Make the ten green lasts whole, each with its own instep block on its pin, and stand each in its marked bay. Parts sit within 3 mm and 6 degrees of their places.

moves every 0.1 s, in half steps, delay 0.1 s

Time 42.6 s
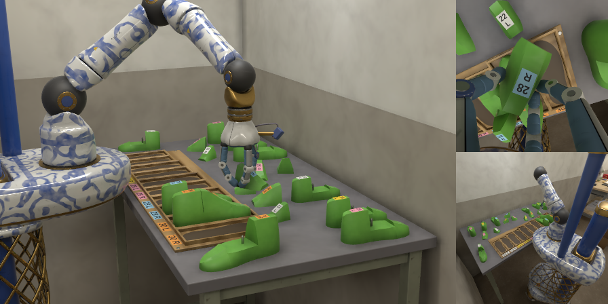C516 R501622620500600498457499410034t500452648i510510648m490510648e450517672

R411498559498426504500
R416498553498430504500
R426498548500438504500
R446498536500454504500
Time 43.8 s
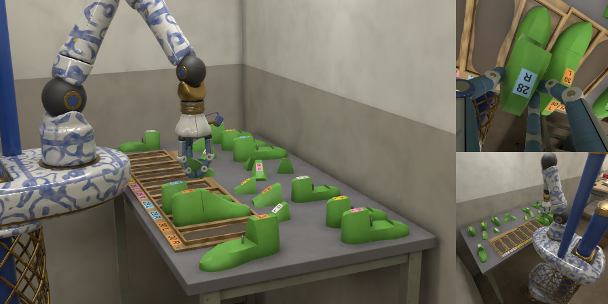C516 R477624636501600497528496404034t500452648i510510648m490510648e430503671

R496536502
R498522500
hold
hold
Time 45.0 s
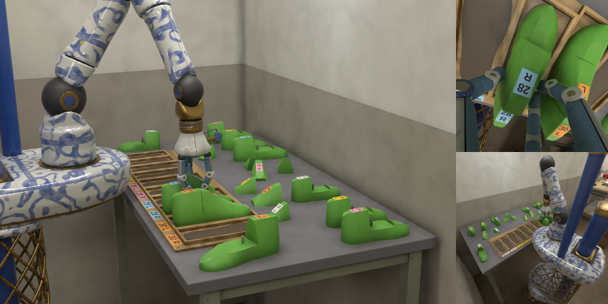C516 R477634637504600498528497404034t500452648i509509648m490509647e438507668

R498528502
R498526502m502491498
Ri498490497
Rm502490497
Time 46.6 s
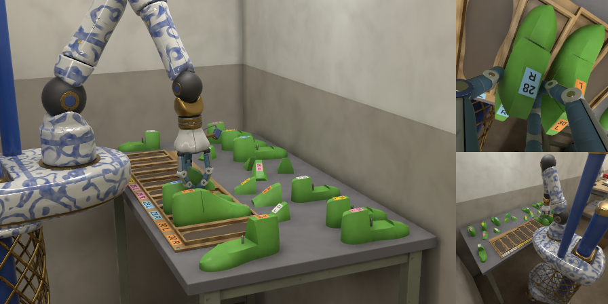C516 R477631637504600498528497404034t500450647i508510647m492510647e435505669

hold
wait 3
R500500502
hold
hold
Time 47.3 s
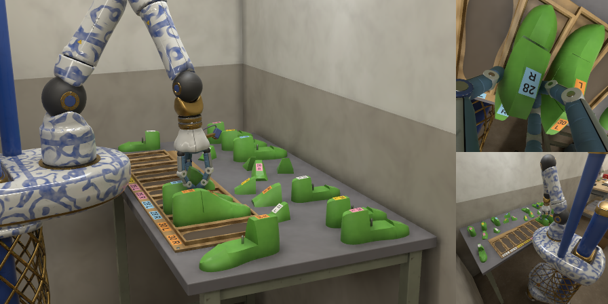C516 R477632637504600498528497404034t500450647i508510647m492510647e435505669

hold
R500510502496498483500
R498522504494496465500
R492522499492498465500
R492516495
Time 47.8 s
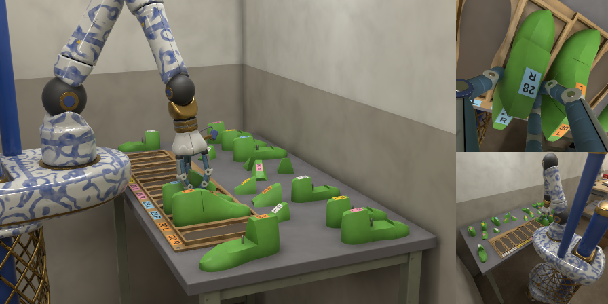C516 R477634638516599496528491405034t500450647i508510647m492510647e433503664

R496516498
R500520502
R500518500
R500514500
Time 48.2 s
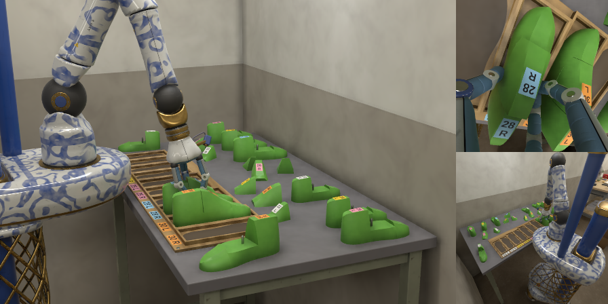C516 R476638637524597492528486405034t500450647i508510647m492510647e433503652

R500510502502500500500e506506460
Re503504472
hold
R502504502
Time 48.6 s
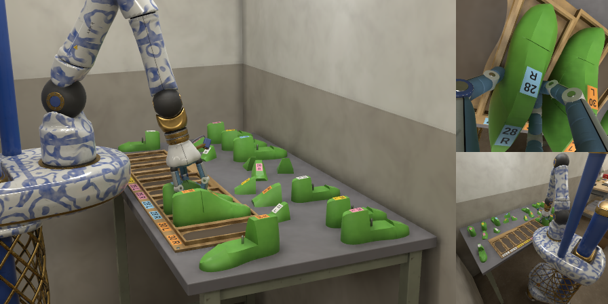C516 R476640637524597493527487405035t500451647i509511648m493511646e434503646

hold
hold
hold
hold
Rm501490498
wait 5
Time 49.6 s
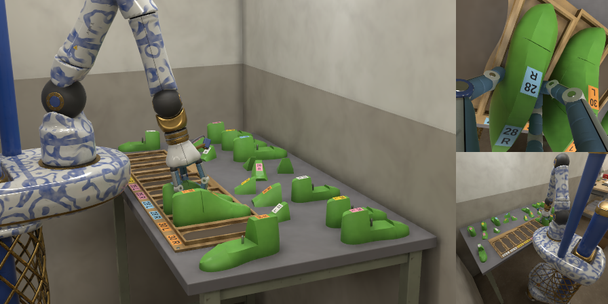C516 R476640637524597493527487405035t500452647i509512648m494512646e434503646

Rt500509499i500495498m498496499
Rt500501500i505503500m495503500
Rt500501500
Rt500501500i506502499m494501499
Rt500501500i507501499m493500499
Ri507500499m493499499
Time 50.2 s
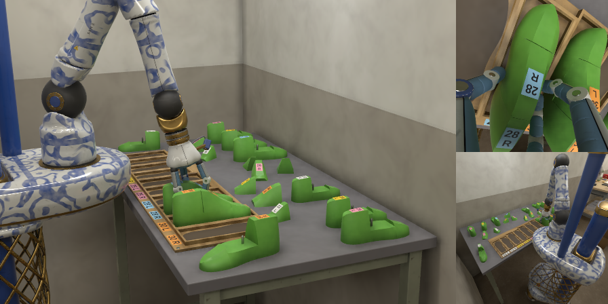C516 R476640637524597493528487405043t500451647i514515647m490515645e435504645

Ri509501500m492499499
hold
hold
hold
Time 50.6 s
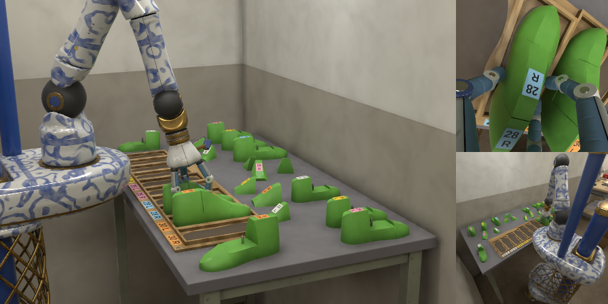C516 R476640637524597493528486405051t500451647i523516647m482516644e435504645

hold
R498488498498500500500e495494548
R500472498e485490583
R504464502i497502502m498505503e476488578
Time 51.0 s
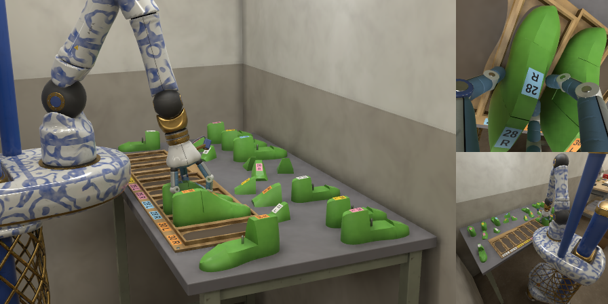C516 R476640637523597493528486405052t500451647i524516647m481515644e434503649

R502466498i497501501m498504502e472490555
R500470496i499499500m497501502e474492539
R500482498i501497499m497497501
R500494500i502497499
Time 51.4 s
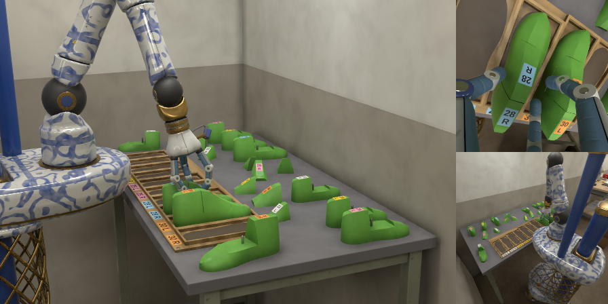C516 R476632637524597493528487405053t500452647i522517648m478517646e428501663

Ri502498499m498498500
hold
R500492500i501500500m499499500
R500468500i501500500
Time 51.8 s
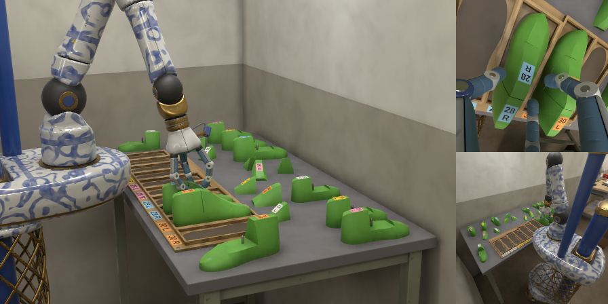C516 R476632637524597493527486405053t500452647i523514647m476515647e428501663

R500446500
R500434500498500500500
R500438500498500500500
R500464500
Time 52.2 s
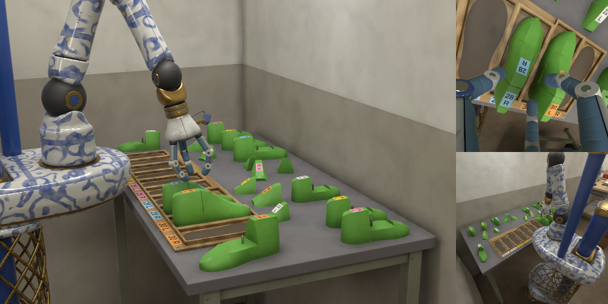C516 R476620637524597493528486405054t500452647i524514647m475514647e414497666

hold
hold
hold
hold
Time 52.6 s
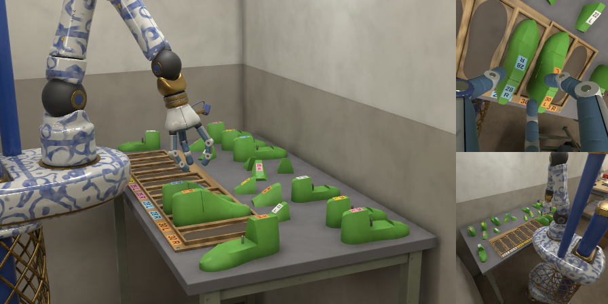C516 R476618637524597493528486405054t500452647i524514647m475514647e413496666

R506498503498492502500
R515496508496476504500
R525494515491458505500
R534492524487440509500
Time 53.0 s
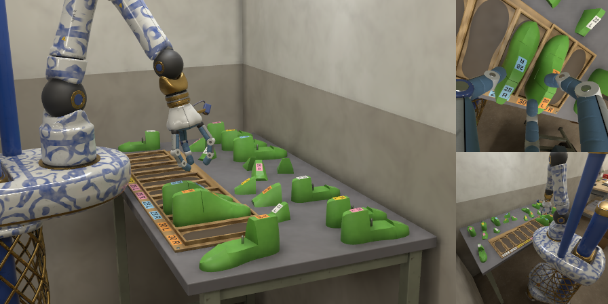C516 R478617638523597493539485409054t500452647i524514647m475514647e415497667

R543492533485420512500
R550494540482404516500
R553494546484394518500
R555494554486384519500e543514497
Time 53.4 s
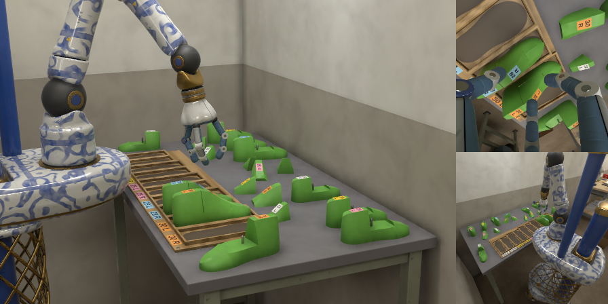C516 R488615645517598494586482453054t500452647i524514647m475514647e422499669

R552496556488378519500e543516489
R550496558490378519500e546518487
R548494559492380517500e546518485
R546492555496386516500e542518480
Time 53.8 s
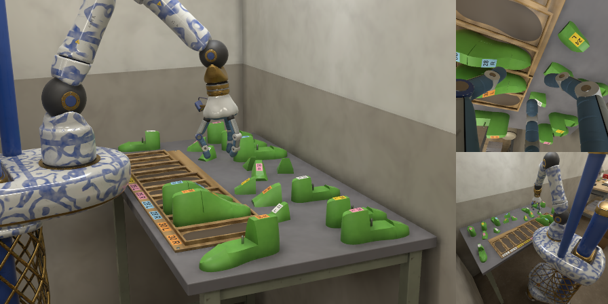C516 R499614657508600495591495540054t500452647i524514647m475514647e432503667

R541490549501394512500e539518478
R536488544503406508500e533514475
R530486537503422506500e527512477
R523484527504438504500e520510480
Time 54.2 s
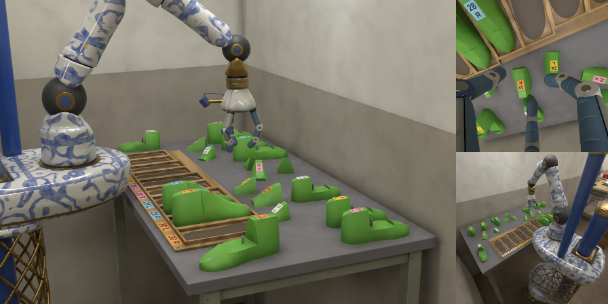C516 R507612667502600498546501589054t500452647i524514647m475514647e438506663

R518488518504456502500e514508485
R511492509504474500500
hold
R500500502
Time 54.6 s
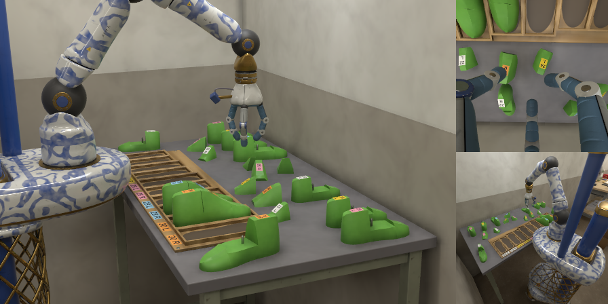C516 R511609671500600500512500599054t500452647i524514647m475514647e441508660

R500500502500500500500
hold
R500500498
R503504488500496500500
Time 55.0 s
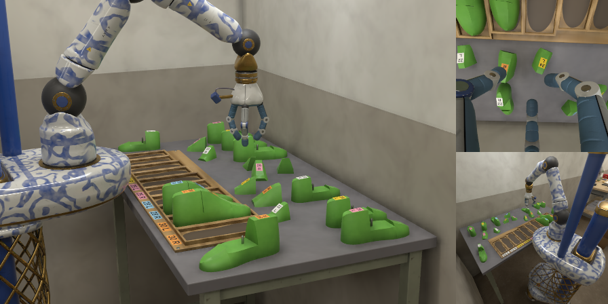C516 R511609671500600500511500599054t500452647i524514647m475514647e441508660

R511510473500488500500
R526520446500474500500
R539528422500462500500
R548534405500454500500
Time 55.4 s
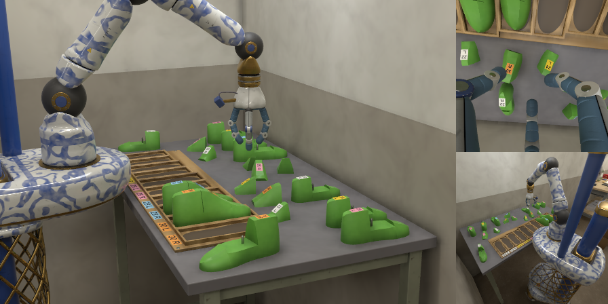C516 R515612663500600500497500600054t500452647i524514647m475514647e446511655

R552536395500450498500
R549534399500452498500
R544530408500456498500
R532524431500468498500
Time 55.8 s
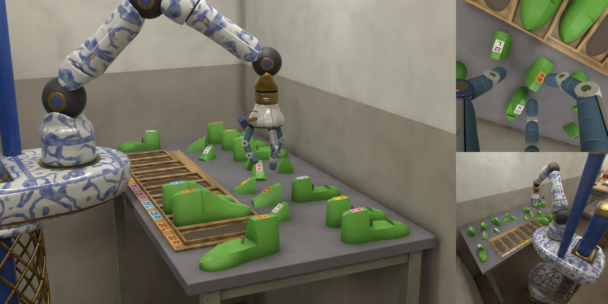C516 R525620641499600500462499593054t500452647i524514647m475514647e456520643

R519516458498480498500
R510508481498490498500
hold
hold
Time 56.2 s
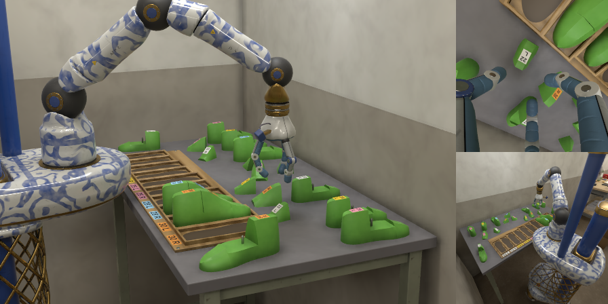C516 R529623634500600500450500587054t500452647i524514647m475514647e458523640

hold
hold
Rt500492499i494496500m506496500
Rt500490499i495497501m505497501
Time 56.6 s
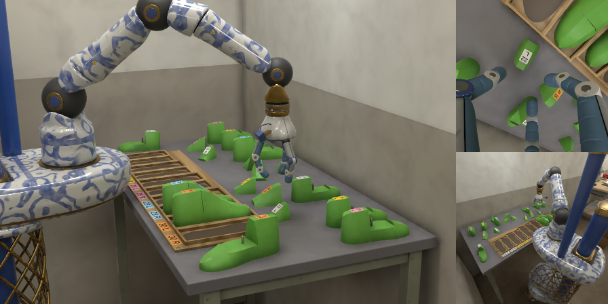C516 R529623633500600500450500587054t500452647i524514647m476514647e458523640

Ri495497501m505497501
Ri495497501m505497501
Ri494497500m506497500
Ri493496499m507496499
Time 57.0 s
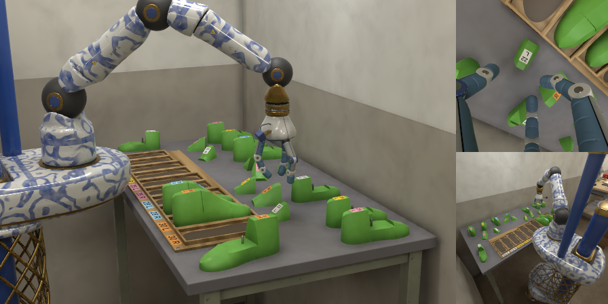C516 R529623634500600500450500587049t500442646i517510648m483510648e458523640

Ri493496499m507496499
Rm505497499
hold
hold
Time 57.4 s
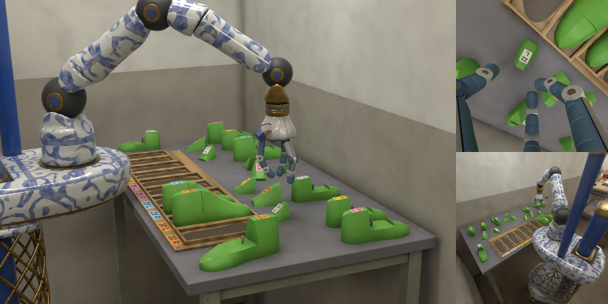C516 R529623634500600500450500587039t500442646i510506647m489506647e458523640

R498552500
R496602500498500502500
R498608500
R498582500
